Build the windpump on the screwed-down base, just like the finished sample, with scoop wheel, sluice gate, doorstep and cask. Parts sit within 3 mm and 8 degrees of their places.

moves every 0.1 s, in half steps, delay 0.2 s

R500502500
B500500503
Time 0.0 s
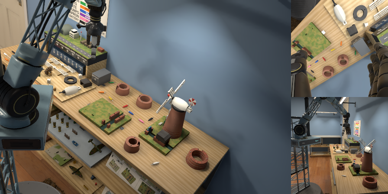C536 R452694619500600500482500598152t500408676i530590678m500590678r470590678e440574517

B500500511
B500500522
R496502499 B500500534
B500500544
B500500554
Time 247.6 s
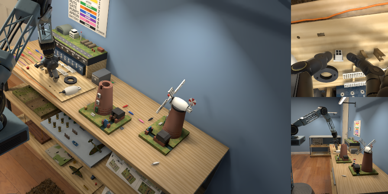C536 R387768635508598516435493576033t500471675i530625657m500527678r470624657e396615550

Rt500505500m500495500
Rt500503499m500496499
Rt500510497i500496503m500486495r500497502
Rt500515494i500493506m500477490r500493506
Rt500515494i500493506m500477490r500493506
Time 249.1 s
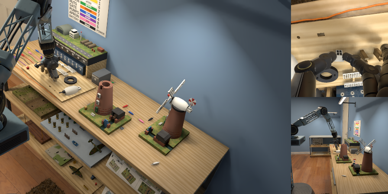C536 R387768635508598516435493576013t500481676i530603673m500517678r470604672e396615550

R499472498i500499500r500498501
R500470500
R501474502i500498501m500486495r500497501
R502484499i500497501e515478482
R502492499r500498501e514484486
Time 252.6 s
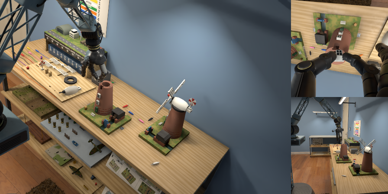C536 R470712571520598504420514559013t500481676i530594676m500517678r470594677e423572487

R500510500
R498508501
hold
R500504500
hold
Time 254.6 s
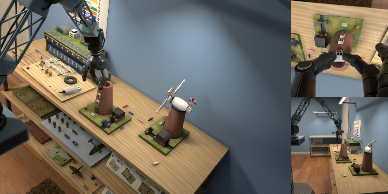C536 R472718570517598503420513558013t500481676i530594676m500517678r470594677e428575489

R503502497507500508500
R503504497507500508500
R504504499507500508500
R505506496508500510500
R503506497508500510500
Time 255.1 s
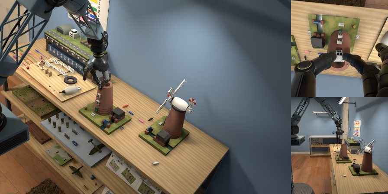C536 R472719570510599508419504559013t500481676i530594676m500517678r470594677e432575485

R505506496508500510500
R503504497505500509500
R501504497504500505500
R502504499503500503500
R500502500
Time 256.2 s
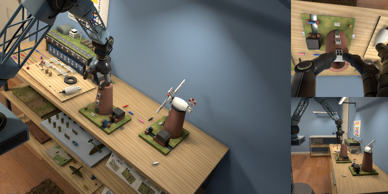C536 R473720569502599515419493559013t500481676i530594676m500517678r470594677e438577479

R500510500
R500510500
hold
R500504500
hold
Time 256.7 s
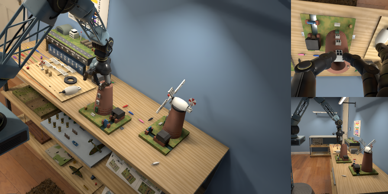C536 R473721569502599515419493559013t500481676i530594676m500517678r470594677e439578480

hold
Rt500504499m500494498
Rt500501500m500499500
Rt500499500m500501500
hold
Rt500499500m500500499
Rt500499500m500501500
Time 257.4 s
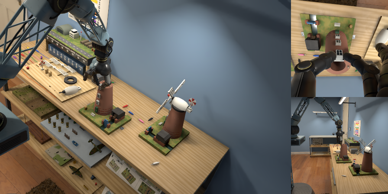C536 R473722569502599515419493559016t500480676i530594676m500519679r470594677e439578480

Rt500495500i500502499m500505500r500502499
Rt500491500i500515492m500508500r500515492
Rt500493500i500520489m500506500r500517491
Rt500497500i500517490r500517490
Ri500514490r500515489
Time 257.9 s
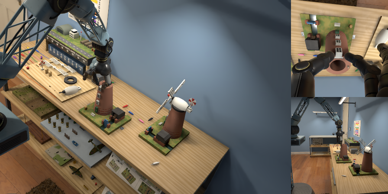C536 R473722569502599515419493559027t500474676i530602673m500524678r470601673e439578480

Ri500512491r500513490
Rr500510492
Ri500506495
Rr500503497
R500500500
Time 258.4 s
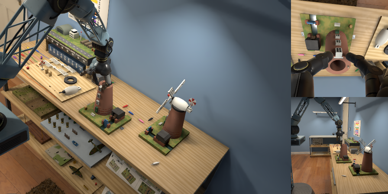C536 R473722569502599515419493559030t500472676i530623658m500526678r470622659e439578480

R500492500r500502499
R500482500r500501500
R500472500
R500466500r500499501
R500468500
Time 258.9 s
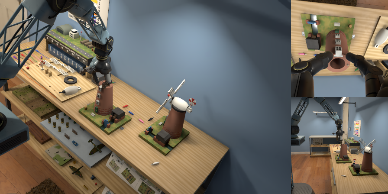C536 R473719569502599515419493559030t500472676i530624657m500526678r470625656e438577479

R500474500
R501484502
hold
R500500500
hold
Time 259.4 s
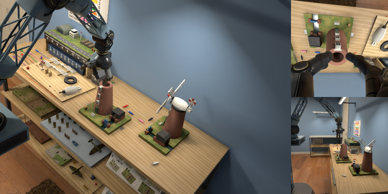C536 R473712569502599515419493559030t500472676i530625657m500526678r470625657e435574476

hold
Rt500497501i500499501m500503501r500498501
Rt500481506i500491508m500518505r500491508
Rt500458506i500479516m500536505r500479515
Rt500442499i500472518m500552500r500472517
Rt500451495i500477514m500548495r500473515
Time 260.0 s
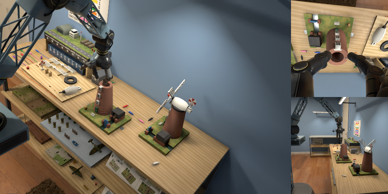C536 R473712569502599515419493559048t500464680i530621661m500535682r470621661e435574476

Rt500467492i500483507m500532494
Rt500486495i500492503
Rt500494497
Rt500498499
R498502505t500501499i500496500m500497500r500496500
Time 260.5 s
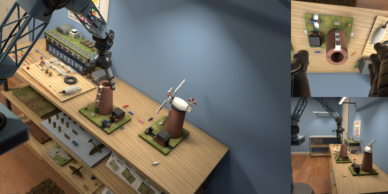C536 R473712569502599515419493559152t500409676i530591678m500590678r470591678e435574476

R490502514500498500500t500506500i500492500m500493500r500492500
R478502527498494501500t500509500i500490500m500490500r500490500
R465504544497488499500t500510500i500490500m500490500r500490500
R452504563497484499500t500510500i500490500m500490500r500490500
R439502579496480501500t500508500i500489500m500489500r500490500
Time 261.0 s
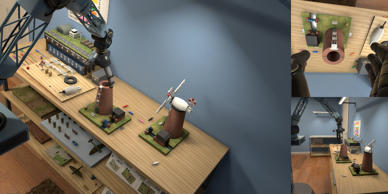C536 R470712573501599514418493556143t500415676i530581678m500581679r470581679e435575478

R430502590496478501500t500507500i500489500m500489500r500490500
R424502599496476501500t500506500i500495500m500491500r500490500
R421506602498476501500t500507500i500495500m500496500r500496500
R421512600497476499500t500507500i500496500m500497500r500496500
R423522595496476499500t500499500i500497500r500499500
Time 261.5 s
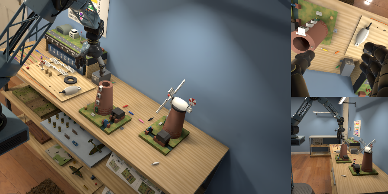C536 R453712595498599511409494540116t500427676i530568678m500566678r470566679e435580491

R427534593496476499500t500509501i500492500m500492500r500492500
R432550590498476501500t500500499i500499500m500499499r500499499
R434562585498476501500t500504499m500501500
R437574579497476499500m500503500r500503500
R440584576497476499500
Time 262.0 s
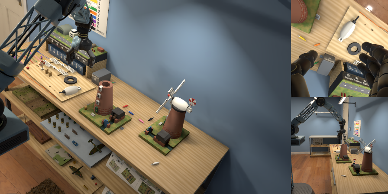C536 R434720618497600506402495520105t500433677i530562678m500561678r470561678e434592512

R444594570497476499500
R450600564497476499500
R458600555499476498500
R465598546499478498500
R474590535499482498500
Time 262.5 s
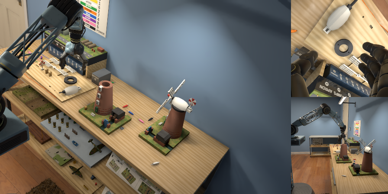C536 R419742636496600501400496498107t500434676i530564678m500564678r470564678e432613535

R483578523501486497500
R488558515502490499500
R494538508502494499500
R499524503
R500514500
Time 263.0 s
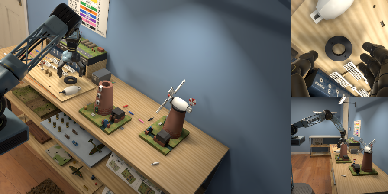C536 R414761643497600499401497485106t500434676i530564678m500564678r470564678e429631547

hold
hold
hold
R500506500
R500508500
R500514500
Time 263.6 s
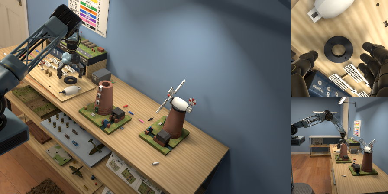C536 R414763644498600500401498484106t500434676i530564678m500564678r470564678e429633548

R500518500
R500524500
R501528502
R501526502
R503522501498500501500
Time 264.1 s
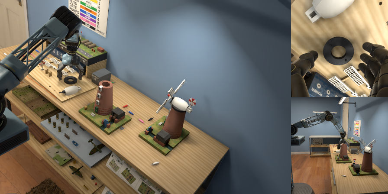C536 R413767644498600500401498484106t500434676i530564678m500564678r470564678e429635549

R500514500
R500512500
hold
hold
Rt500504500i500498500m500499500r500499500
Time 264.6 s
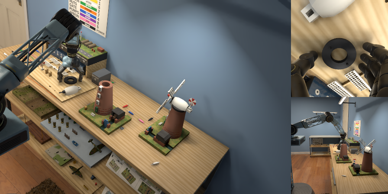C536 R414771644498600499401498485107t500434676i530564678m500564678r470564678e429638551

Rt500507500i500495500m500495500r500495500
Rt500510500i500491500m500492500r500492500
Rt500512500i500489500m500489500r500489500
Ri500489500m500489500r500489500
Rt500509501i500489500m500488500r500488500
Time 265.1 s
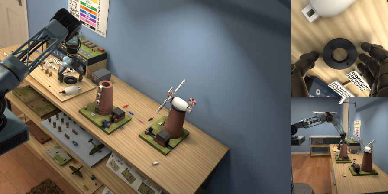C536 R414771644499600499401498485098t500437675i530558678m500558678r470559678e428638551

Rt500508501i500495500m500489500r500489500
Rt500497500i500495500m500501500r500495500
Rt500499500i500499500m500500499r500500499
Rt500504500i500498500m500498500r500500499
Rt500510500i500496500m500494500r500497500
Rt500514500i500494500m500492500r500495500
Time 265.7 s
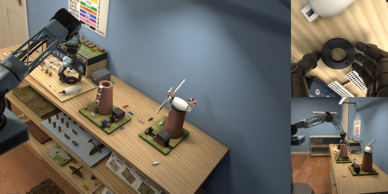C536 R414771644498600499401498485086t500441676i530546678m500550678r470545678e428638551

Rt500513500i500495499
Rt500514499i500495499m500490499r500495499
Ri500496500m500488499r500495500
Ri500496500
Rt500513500m500487499
hold
R497504499
R497500499
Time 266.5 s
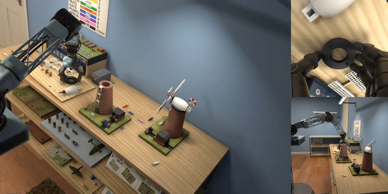C536 R414771644498600499401498485083t500444676i530540678m500550678r470539678e428638551

R497490499
R497480499
R500470500500500500500e504470486
R500470500e505472485
R502474499
R502482499
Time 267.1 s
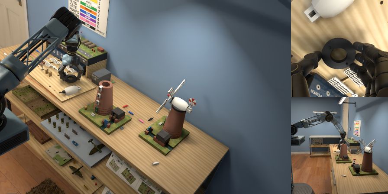C536 R413766644498600499401498484083t500444676i530540678m500550678r470539678e429636550

R500490500
hold
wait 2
R501492497500504500500
R504480494500508500500
R511460490500516500500
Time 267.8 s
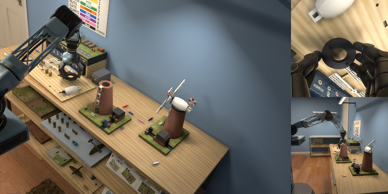C536 R414763644498600499401498485083t500444676i530540678m500550678r470539678e429633548

R517444483500524500500
R527424474500534500500
R535412467500540500500
R544404457500544500500
R550406451500546500500
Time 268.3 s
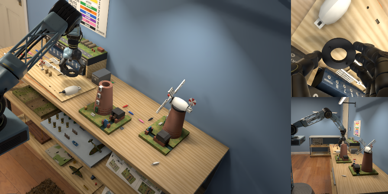C536 R417751641498600500400498502083t500445676i530540678m500550678r470539678e429623543

R557408444500548500500
R561414438498548501500
R568422434498548501500
R571432431498548501500
R573444425498548501500
